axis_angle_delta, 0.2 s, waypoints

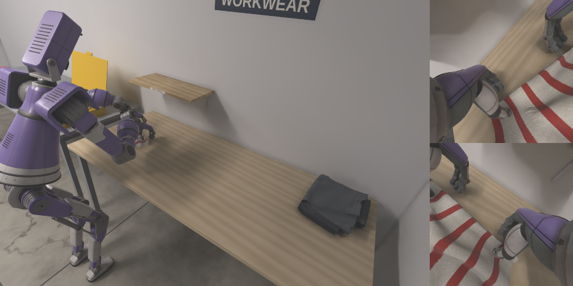R 527 -82 823, 3 -1 -100, 97 -23 3, 35, tips 15 22 124, 21 72 125, 4 72 125, -12 72 122. L 611 83 820, 3 -2 -100, -86 51 -3, 50, tips 15 -14 124, 21 -79 126, 4 -80 125, -13 -80 122. Base. Camera -371 -1121 1639, 74 42 -53, 53 -85 7

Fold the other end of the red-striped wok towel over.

right position: -0.1 0.0 0.8; rotation: 0.10 -0.70 0.71 0.7; gripper: 4.7; thumb: 0.0 -0.8 0.0; index: 0.0 0.8 0.0; middle: 0.0 0.9 0.0; ring: 0.0 0.9 0.0
left position: -0.1 0.1 0.7; rotation: 0.15 -0.99 0.00 0.5; gripper: 6.2; thumb: 0.0 0.8 0.0; index: 0.0 -0.9 0.0; middle: 0.0 -0.8 0.0; ring: 0.0 -0.9 0.0
